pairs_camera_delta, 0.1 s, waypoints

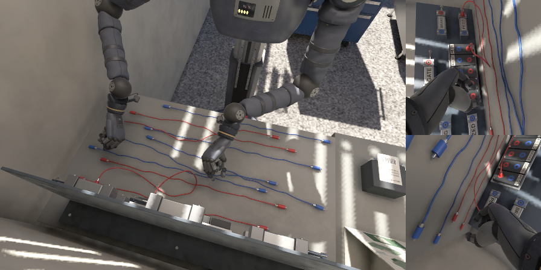R -369 31 849, -77 54 34, 54 83 -12, 11, tips 15 28 125, 15 65 126, 6 44 74, -10 41 66, -22 39 60. L 51 141 791, 24 94 24, 92 -30 25, 10, tips 15 -29 125, 15 -65 125, 7 -43 74, -10 -40 66, -21 -39 60. Base. Camera 848, -1 -48 -88

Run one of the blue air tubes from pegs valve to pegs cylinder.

R: position x=-6 y=-17 z=+16 rotation rx=-4.4 ry=+7.4 rz=+9.7 grip=+1 thumb thumb_x=-1 thumb_y=-1 thumb_z=+0 index index_x=+0 index_y=+0 index_z=+1 middle middle_x=+0 middle_y=+0 middle_z=+0 ring ring_x=+0 ring_y=+0 ring_z=-1 little little_x=+0 little_y=+0 little_z=+0 | L: position x=+53 y=-1 z=+4 rotation rx=+0.0 ry=-4.6 rz=-11.4 grip=-1 thumb thumb_x=+0 thumb_y=+0 thumb_z=+0 index index_x=+0 index_y=+0 index_z=+0 middle middle_x=+0 middle_y=+0 middle_z=+0 ring ring_x=+0 ring_y=+0 ring_z=+0 little little_x=+0 little_y=+0 little_z=+0 | base forward=+0 left=+0 turn_left=+0.1
